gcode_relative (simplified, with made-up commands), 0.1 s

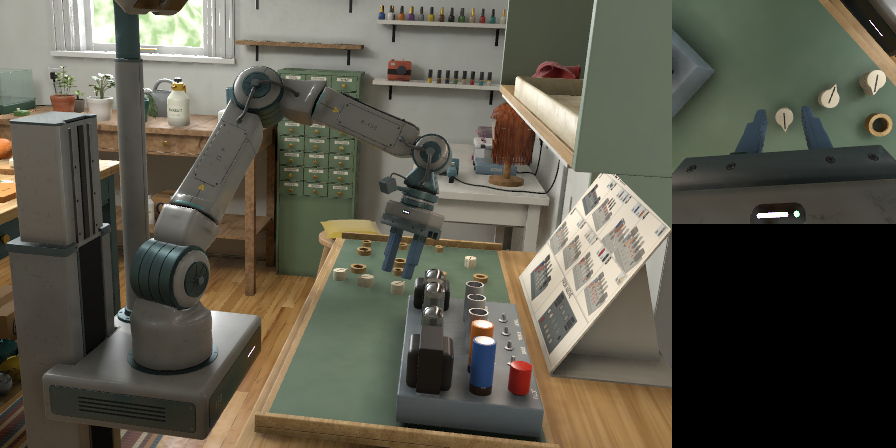R 458 123 57, -21 -26 -94, -79 62 0, 40. Base. Camera 545 -1118 496, -16 95 -28, 98 17 4

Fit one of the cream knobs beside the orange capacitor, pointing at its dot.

G91 G1 X0.2 Y-0.3 Z-10.2
